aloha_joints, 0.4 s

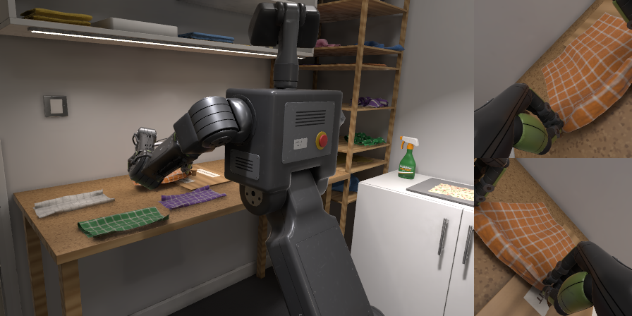R joints 55 10 -37 61 29 -69 12, 670 -103 55, 0 0 -100, 96 26 0, 0, tips 16 36 123, 21 47 125, 3 44 125, -13 47 121, -28 49 109. L joints 55 7 -38 60 23 -68 19, 674 91 49, 1 1 -100, -98 17 -1, 0, tips 16 -42 121, 22 -48 125, 6 -42 123, -13 -47 122, -28 -49 109. Torso joints 461. Base. Camera -583 695 453, 73 -64 -22, -66 -75 3
[0.964, 0.131, -0.655, 1.039, 0.405, -1.187, 0.325, 0.00, 0.016, -0.042, 0.121, 0.022, -0.048, 0.125, 0.006, -0.042, 0.123, -0.013, -0.047, 0.122, -0.028, -0.049, 0.109, 0.968, 0.173, -0.641, 1.064, 0.502, -1.197, 0.204, 0.00, 0.016, 0.036, 0.123, 0.021, 0.047, 0.125, 0.003, 0.044, 0.125, -0.013, 0.047, 0.121, -0.028, 0.049, 0.109, 0.461, 0.000, 0.000, 0.000]

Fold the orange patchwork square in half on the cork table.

[0.934, 0.222, -0.619, 1.198, 0.449, -1.285, 0.309, 0.00, 0.019, -0.066, 0.109, 0.019, -0.029, 0.116, 0.005, -0.038, 0.120, -0.013, -0.047, 0.122, -0.027, -0.049, 0.109, 0.971, 0.136, -0.660, 1.143, 0.462, -1.277, 0.281, 0.00, 0.019, 0.066, 0.109, 0.019, 0.028, 0.115, 0.005, 0.038, 0.120, -0.013, 0.047, 0.121, -0.028, 0.049, 0.109, 0.461, 0.000, 0.000, 0.000]
